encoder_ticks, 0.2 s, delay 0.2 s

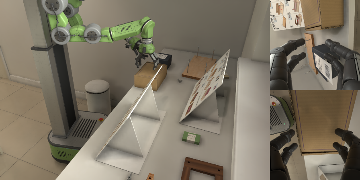R joints -13 3 74 28 45 -129 73, 562 -88 119, 4 -1 -100, 97 -23 4, 88, tips 18 -52 147, 18 52 147, -18 52 147, -18 -52 147. L joints 0 -43 51 92 46 -53 -26, 537 104 119, 80 -38 -46, -39 26 -89, 44, tips 18 30 147, 18 -30 147, -18 -29 147, -18 30 147. Torso joints 712. Base. Camera 707 -1332 723, -15 84 -53, 98 17 0
1896,2080,2895,2362,2563,581,2873,88,18,-52,147,18,52,147,-18,52,147,-18,-52,147,2050,1562,2632,3097,2573,1447,1753,44,18,30,147,18,-30,147,-18,-29,147,-18,30,147,712,0,0,2048

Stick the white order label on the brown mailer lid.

1901,2075,2919,2356,2580,559,2874,110,18,-66,147,18,65,147,-18,65,147,-18,-66,147,2044,1550,2634,3106,2568,1452,1762,44,18,30,147,18,-30,147,-18,-30,147,-18,30,147,712,0,0,2048
